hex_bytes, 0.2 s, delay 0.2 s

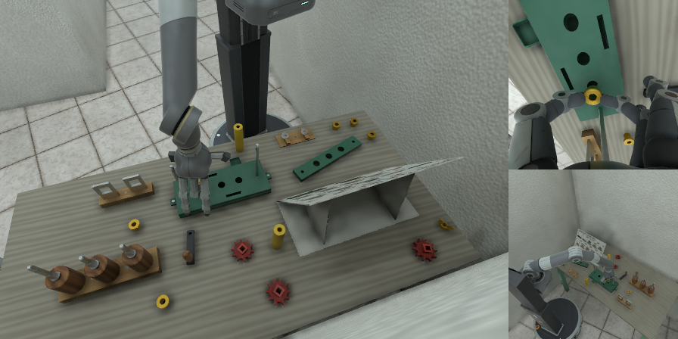R -169 706 428, 0 100 1, -4 1 -100, 23, tips 0 -25 159, 30 95 176, 0 21 161, -30 95 176. Base. Camera 781, 0 83 56, 100 0 0

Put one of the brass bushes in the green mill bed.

7FF80186681C7EF801F2B800800800800800800800800800800800800800800800
